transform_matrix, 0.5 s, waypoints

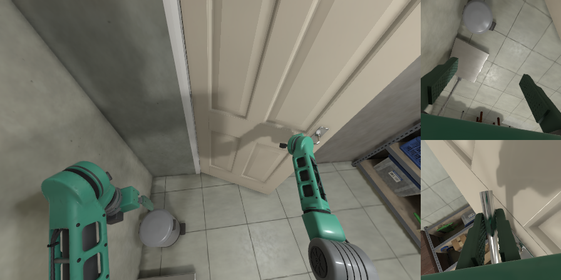R 554 -640 961, 30 -67 -68, 90 -5 44, 17. L 439 189 1106, 0 0 -100, 0 -100 0, 104. Base. Camera 271 -22 1628, 57 -18 -80, -31 -95 0
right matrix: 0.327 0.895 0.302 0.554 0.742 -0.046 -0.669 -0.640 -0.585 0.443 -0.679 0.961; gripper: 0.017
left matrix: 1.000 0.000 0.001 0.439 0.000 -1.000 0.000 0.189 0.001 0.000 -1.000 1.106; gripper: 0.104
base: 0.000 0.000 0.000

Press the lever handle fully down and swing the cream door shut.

right matrix: 0.311 0.921 0.235 0.494 0.729 -0.073 -0.680 -0.635 -0.609 0.383 -0.694 0.951; gripper: 0.000
left matrix: 1.000 0.000 0.000 0.437 0.000 -1.000 0.000 0.188 0.000 0.000 -1.000 1.105
base: 0.026 -0.027 0.037
